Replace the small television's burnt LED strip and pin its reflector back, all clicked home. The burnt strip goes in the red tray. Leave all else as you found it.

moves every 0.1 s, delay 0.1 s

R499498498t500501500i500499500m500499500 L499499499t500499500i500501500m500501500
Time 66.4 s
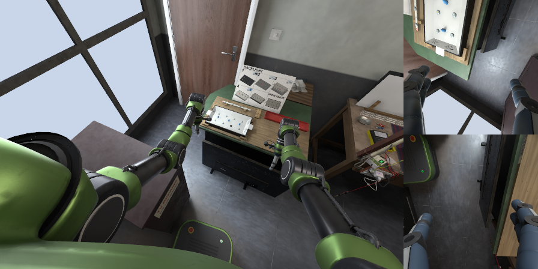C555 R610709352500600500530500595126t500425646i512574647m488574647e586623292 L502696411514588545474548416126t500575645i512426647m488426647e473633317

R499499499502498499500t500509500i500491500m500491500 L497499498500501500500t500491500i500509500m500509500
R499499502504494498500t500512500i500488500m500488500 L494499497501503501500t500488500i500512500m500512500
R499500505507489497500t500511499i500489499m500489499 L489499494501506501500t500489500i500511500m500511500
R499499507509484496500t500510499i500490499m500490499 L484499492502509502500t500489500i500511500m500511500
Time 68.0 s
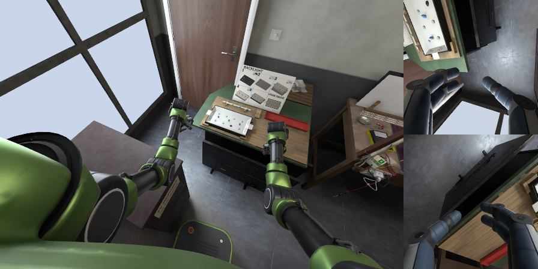C555 R605703356507597523445484582028t500478645i512523646m488523646e572643273 L478695403529585544434551445035t500526645i512474646m488474646e461646303

R488489498499475493500t500504499i500496499m500496499 L478497491504514502500t500496500i500504500m500504500
R487489498499475494500t500510497i500491498m500491498 L479498491504514502500t500500501i500501500m500501500
R486489498498475494500t500501500i500499500m500499500 L479497491504514502500t500492497i500506498m500506498
R485489498498475494500t500506498i500495499m500495499 L480497490504514502500t500499500i500501500m500501500
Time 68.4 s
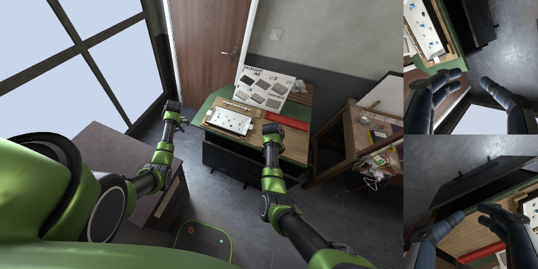C555 R602700356507597524426489566016t500484643i512517645m488517645e568646269 L472694401533584543427552456028t500522645i512478646m488478646e458648299

R484490498497475494500t500496502i500502501m500502501 L480497490504514501500t500495498i500504499m500504499
R483490498497475494500t500502500i500498500m500498500 L481497490504514501500t500503501i500498501m500498501
R482490498497475495500t500496502i500502501m500502501 L481497490504515501500t500498500i500502500m500502500
R481490498497475495500 L482497490504515501500t500494499i500504499m500504499
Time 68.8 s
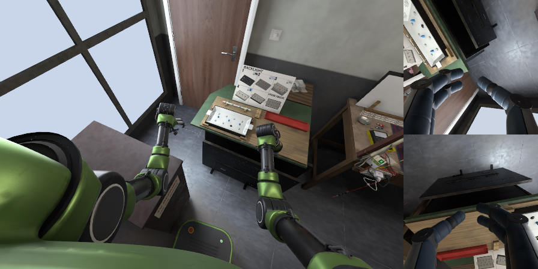C555 R596697356506597522409497541018t500482645i512517646m488517646e565649265 L465693398540582540420553472023t500520644i512480646m488480646e455650295

R480489498497475495500i500502501m500502501 L483497489504515501500t500493498i500505499m500505499
R479490498496475495500 L483496489504514500500t500504501i500498501m500498501
R477490498496475496500 L483496489504514500500
R476491498496475496500 L483496489504514500500
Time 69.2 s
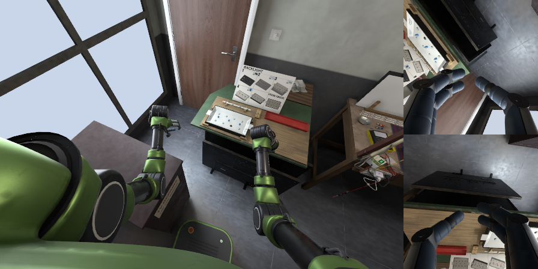C555 R589694355506598519401503514022t500480645i512519647m488519647e562650262 L460693395546581537416553488024t500521645i512480646m488480646e453652291

R475491497496475496500 L484496489505514500500
R474491497496475496500 L485496488504514500500
R473492497496475497500 L485497487504514500500
R472493496496475497500 L485496486504514500500
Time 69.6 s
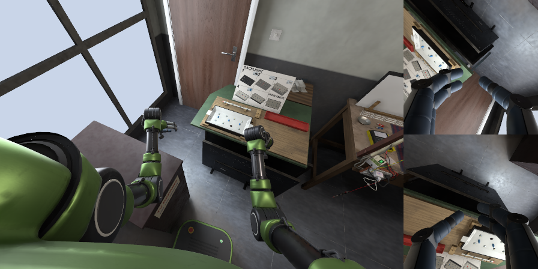C555 R582692355505599516401507490022t500480645i512519647m488519647e560652258 L456692392551579533416554501026t500522645i512479647m488479647e451653288

R471493497496475497500 L485496486504514499500
R470493496495475498500 L486496485504514499500
R469493495495475498500 L486495485504515499500
R468494495495475499500 L486495485504515499500
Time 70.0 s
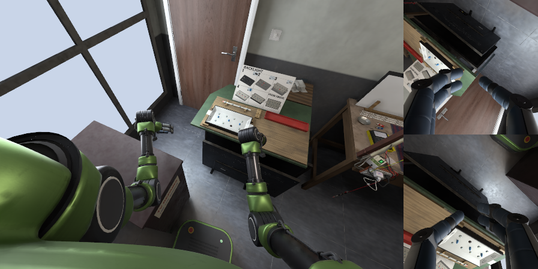C555 R571689354504599512409508460022t500480645i512519647m488519647e558653256 L451691387557577527418554519026t500522645i512479647m488479647e449654285

R467494494496475499500 L487495484504514499500
R465495494496475499500 L487496483504514498500
R464494492496475499500 L487496483504514498500
R464495491495474499500 L487495482504514498500
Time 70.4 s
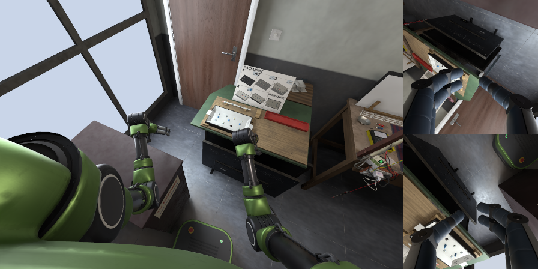C555 R560688352503600508423507436022t500480645i512519647m488519647e556654253 L447689382563575521423555534026t500522645i512479647m488479647e448654282

R463495491495474500500 L487495482504514498500
R463495491495474500500 L488495481504514498500
R462495490496475501500 L488495482503514498500
R462495489496475501500 L489496483503512498500
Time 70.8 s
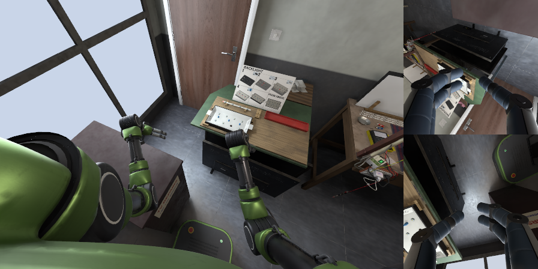C555 R549687350502600503442504419022t500480645i512519647m488519647e554654252 L443688377567573515430555546026t500522645i512479647m488479647e446655280

R466496489497478501500 L491496485502510498500
R472496490497482501500 L494497488502508499500
R481497493498488501500 L497498492
R490499495 L499498495
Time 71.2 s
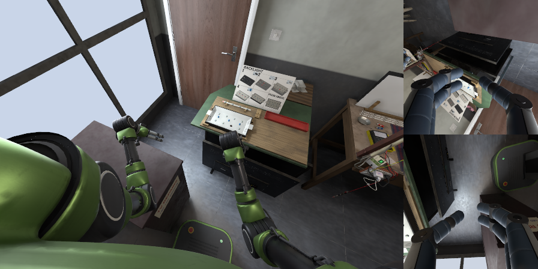C555 R539686347501600500461500408022t500480645i512519647m488519647e553654251 L441687373569572510436555554026t500522645i512479647m488479647e446655280

hold
hold
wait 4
R501498498 L501498497
hold
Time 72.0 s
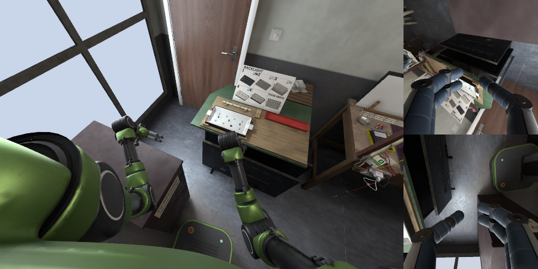C555 R538686347500600500462500407022t500480645i512519647m488519647e553654250 L440687373569572510436554554026t500522645i512479647m488479647e445655279

hold
R501499498
hold
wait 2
B504500500
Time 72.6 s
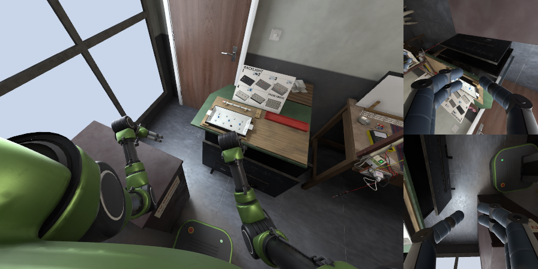C555 R538685347500600500462500407022t500480645i512519647m488519647e553654250 L440687372569572510436554554026t500522645i512479647m488479647e446655279

B511499499
B519498498
B526497498
B532496497
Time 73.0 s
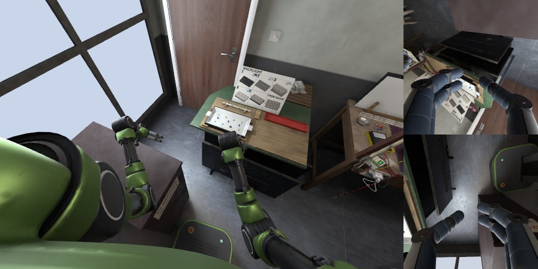C555 R539685348500600500462500407022t500480645i512519647m488519647e555654254 L441687373569572510436554554026t500522645i512479647m488479647e447655282

B539495497
B544495496
B549495496
B552494495
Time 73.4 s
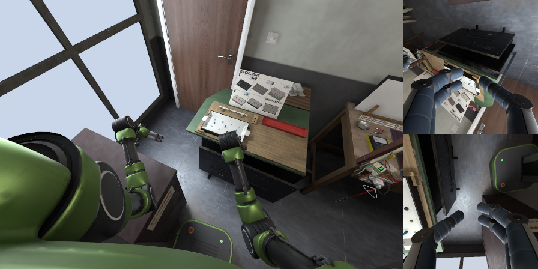C555 R538685347500600500462500407022t500480645i512519647m488519647e553654251 L441687373569572510436554554026t500522645i512479647m488479647e446655280

B556494495
B558493495
B559493495
B559493495
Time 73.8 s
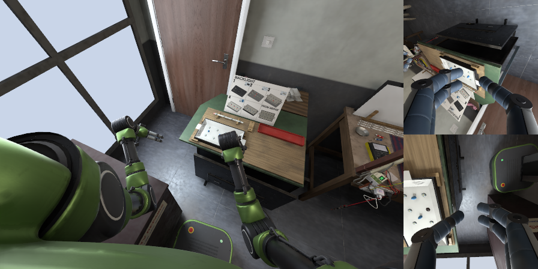C555 R538685347500600500462500407022t500480645i512519647m488519647e555654253 L441687373569572510436555554026t500522645i512479647m488479647e447655282

B559494495
B558494495
B555494495
B551494496
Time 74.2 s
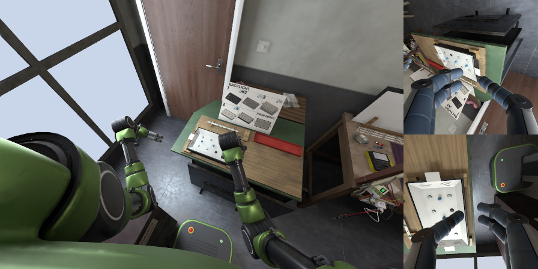C555 R538685346500600500462500407022t500480645i512519647m488519647e554654252 L440687372569572510436554554026t500522645i512479647m488479647e447655281

B547494496
B542495496
B537496497
B530497498
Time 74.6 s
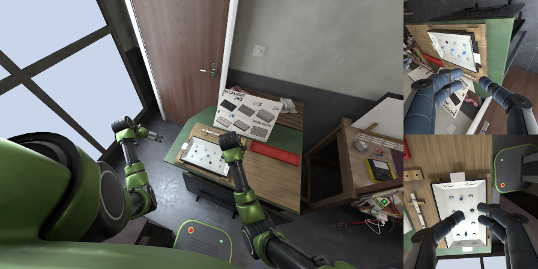C555 R538685346500600500462500407022t500480645i512519647m488519647e553654251 L440687372569572510436554554026t500522645i512479647m488479647e446655280

B523497498
B516498498
B509499499
hold
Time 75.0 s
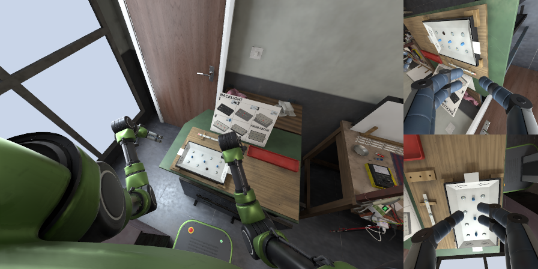C555 R538685346500600500462500407022t500480645i512519647m488519647e553654249 L440687371569572510436555554026t500522645i512479647m488479647e445655278

hold
hold
hold
hold
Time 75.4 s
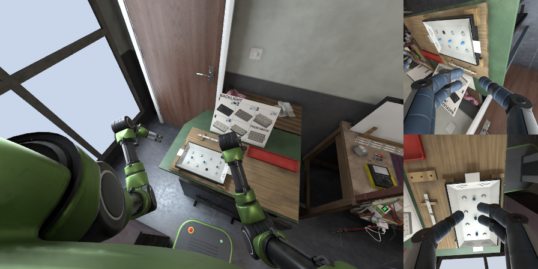C555 R538685347500600500462500407022t500480645i512519647m488519647e553654251 L440687372569572510436554554026t500522645i512479647m488479647e446655280

hold
R501504499e500504500 L501504499e500504500
R500511498e500512500 L500511498e500512500
R500521497e500520500 L500520497e500520500
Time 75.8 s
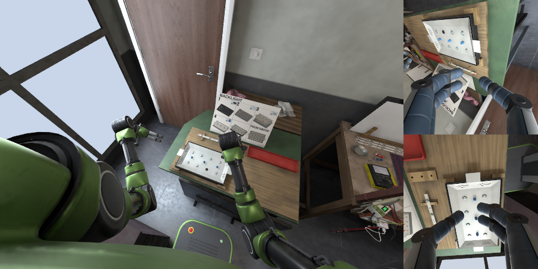C555 R538686346500600500462500407022t500480645i512519647m488519647e553654250 L440687372569572510436554554026t500522645i512479647m488479647e445655279

R500529498e500526500 L500529498e500526500
R501533499e500528500 L501532499e500528500
R501531499e500529500 L501531499e500528500
R501529499e500528500 L501528499e500528501
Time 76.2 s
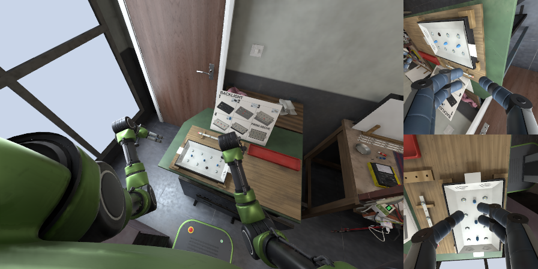C555 R538687347500600500462500407022t500480645i512519647m488519647e553656250 L440689372569572510436555554026t500522645i512479647m488479647e446656279

R501527499e500528500 L501527499e500528501
R501527498e500528501 L501526498e500528501
R500524498e500528502 L500524499e500528501
R500518499e499524503 L500517499e499525502
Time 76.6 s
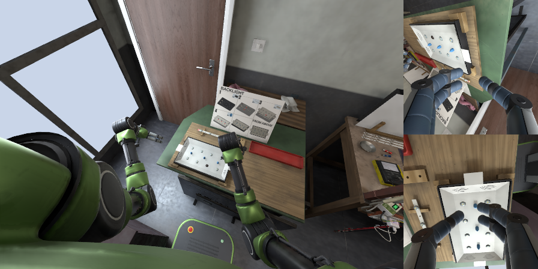C555 R538687346500600500462500407022t500480645i512519647m488519647e553654250 L441689372569572510436555554026t500522645i512479647m488479647e446655279

hold
hold
hold
R501500498 L501500498
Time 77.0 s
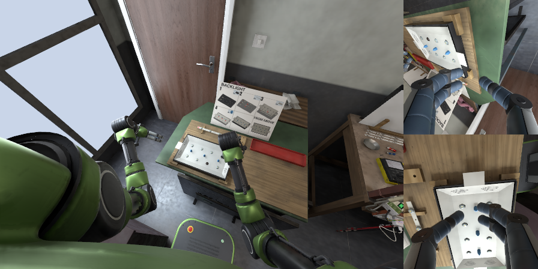C555 R538685347500600500462500407022t500480645i512519647m488519647e553654250 L440687372569572510436554554026t500522645i512479647m488479647e445655279

hold
hold
hold
R492508499
R483517500
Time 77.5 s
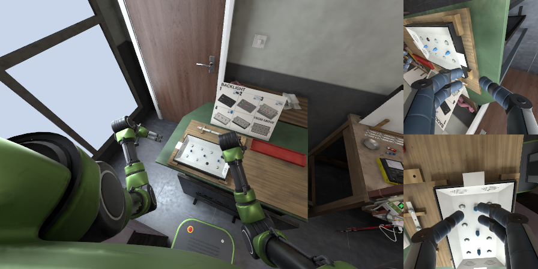C555 R538686347500600500462500407022t500480645i512519647m488519647e553654250 L440687372569572510436555554026t500522645i512479647m488479647e445655279

R475528501
R474534501
R480535500
R488531500
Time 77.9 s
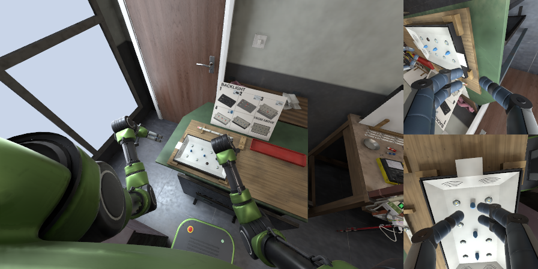C555 R530695347500600499462500407022t500480645i512519647m488519647e551654250 L440687372569572510436554554026t500522645i512479647m488479647e446655279

R495521499
hold
hold
hold
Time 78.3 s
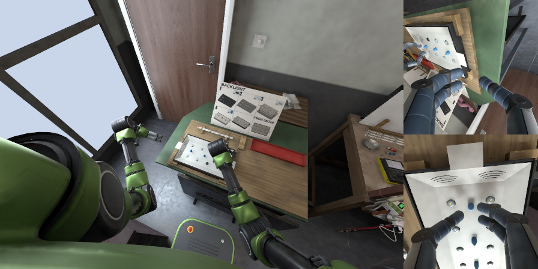C555 R529701347500600500462500407022t500480645i512519647m488519647e551654250 L440687372569572510436554554026t500522645i512479647m488479647e445655279

hold
R501500499
R501502500
R500504500
R500505501
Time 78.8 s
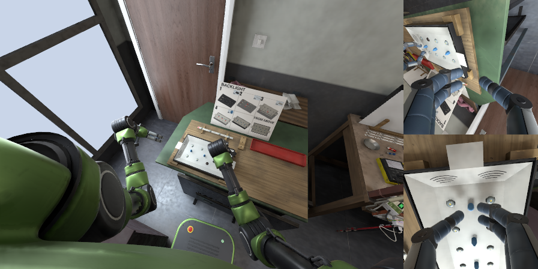C555 R529701347500600500462500407022t500480645i512519647m488519647e551654250 L440687372569572510436555554026t500522645i512479647m488479647e446655279

R500506501
R500506500
R500505500
R501504499
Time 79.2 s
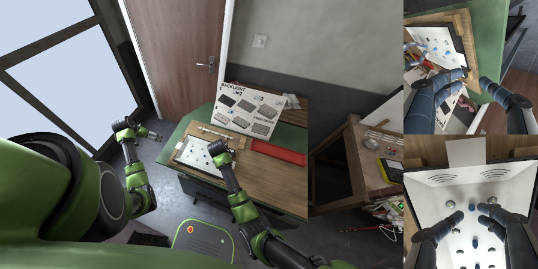C555 R528704348500600500462500407022t500480645i512519647m488519647e551654250 L440687372569572510436554554026t500522645i512479647m488479647e446655279

R501504499
R501504499
R501504499
R500504499
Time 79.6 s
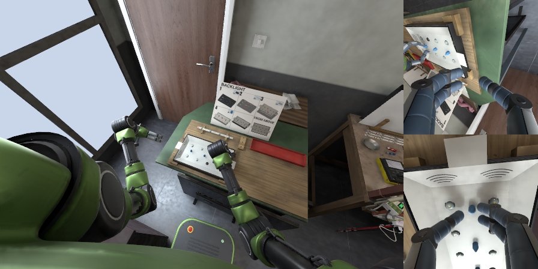C555 R528705348500600500462500407022t500480645i512519647m488519647e551654250 L440687372569572510436554554026t500522645i512479647m488479647e446655279

R500503499
R500504499
R501503499
R501504499
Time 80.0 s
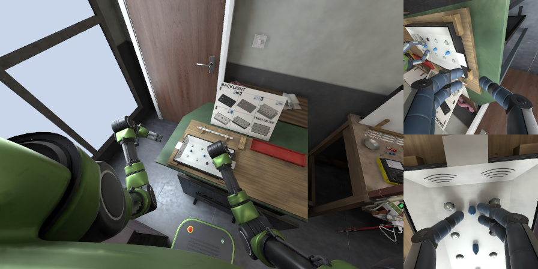C555 R528706348500600500462500407022t500480645i512519647m488519647e551654250 L440687372569572510436554554026t500522645i512479647m488479647e446655279

R501503499
hold
R501499499
hold
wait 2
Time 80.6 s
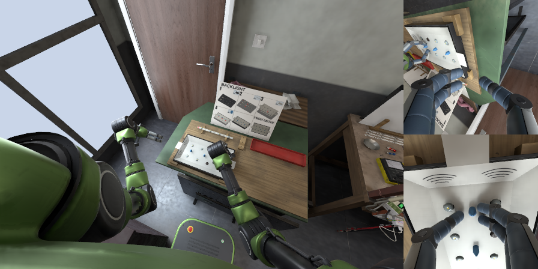C555 R529707348500600500462500407022t500480645i512519647m488519647e551654250 L440687372569572510436554554026t500522645i512479647m488479647e445655279

Rt500499500
hold
R500500498t500503500i500497500m500497500
R499500498t500505500i500495500m500495500
R498500498i500495500m500495500
Rt500505500i500495500m500495500
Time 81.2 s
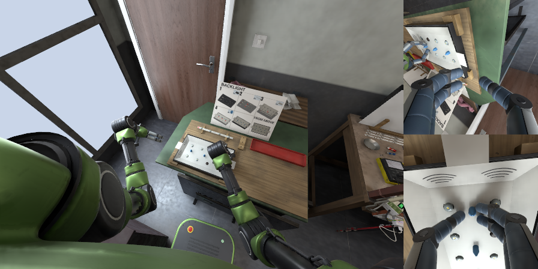C555 R528707348500600500462500407014t500484645i512515647m488515647e551654250 L440687372569572510436554554026t500522645i512479647m488479647e446655279

Rt500505500i500495500m500495500
Ri500499500m500495500
Rt500505500m500495500
Rt500499500m500495500
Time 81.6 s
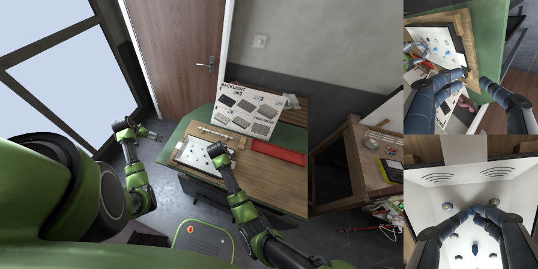C555 R528707348500600500462500407006t500488646i512513647m488509647e551654251 L440687372569572510436554554026t500522645i512479647m488479647e445655279

Rt500499500m500495500
Rt500506498i500494498m500496498
Rt500514494i500489496m500492496
Rt500519490i500484493m500489493
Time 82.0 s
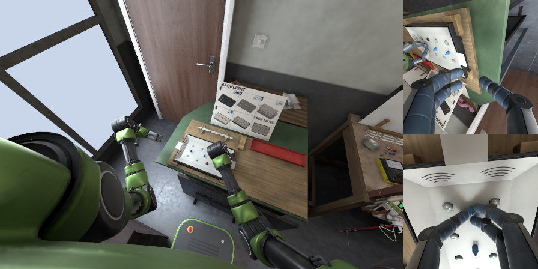C555 R528707348500600500462500407001t500490645i512513647m488503645e551654250 L440687372569572510436554554026t500522645i512479647m488479647e445655279

Rt500517491i500484493m500491495
Ri500482493
R500500499t500514493
hold
